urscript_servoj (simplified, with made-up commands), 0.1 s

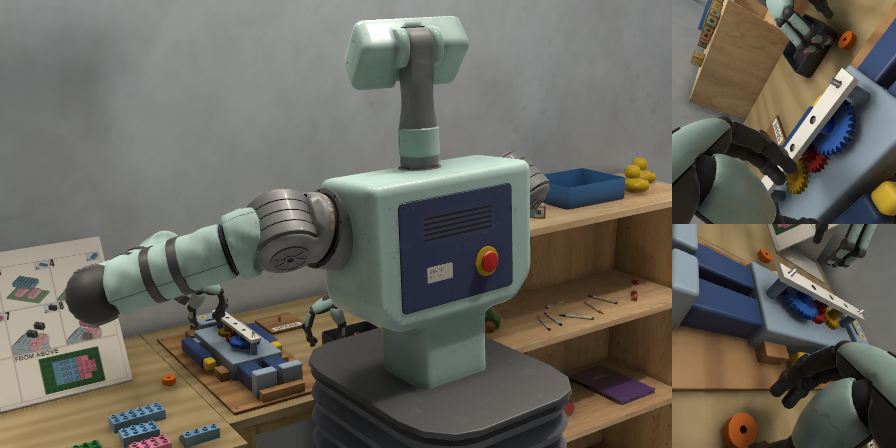R joints 44 41 -69 125 47 -81 72, 349 -30 56, 0 0 -100, 75 66 0, 38, tips 12 14 104, 20 65 106, 6 65 105. L joints 44 62 -49 106 101 -54 -35, 470 176 114, 28 -3 -96, -9 99 -6, 37, tips 12 -14 104, 20 -64 105, 5 -65 105. Torso joints 303. Base. Camera -1023 862 754, 80 -54 -27, -56 -83 -2
right: servoj([0.7752, 0.7133, -1.1999, 2.1830, 0.8220, -1.4067, 1.2620])
right: rq_move(134)
right: set_thumb([0.012, 0.014, 0.104])
right: set_index([0.020, 0.065, 0.106])
right: set_middle([0.006, 0.065, 0.105])
left: servoj([0.7707, 1.0868, -0.8597, 1.8573, 1.7642, -0.9417, -0.6024])
left: rq_move(136)
left: set_thumb([0.012, -0.014, 0.104])
left: set_index([0.020, -0.064, 0.105])
left: set_middle([0.005, -0.065, 0.105])
set_torso([0.303])
set_base([0.000, 0.000, 0.0000])

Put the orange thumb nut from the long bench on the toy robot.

right: servoj([0.7761, 0.7124, -1.2004, 2.1816, 0.8220, -1.4085, 1.2619])
right: set_thumb([0.013, 0.014, 0.104])
left: servoj([0.6641, 1.1665, -0.8183, 1.8562, 1.7761, -0.8413, -0.6410])
left: rq_move(137)
left: set_index([0.020, -0.064, 0.106])
left: set_middle([0.005, -0.064, 0.105])
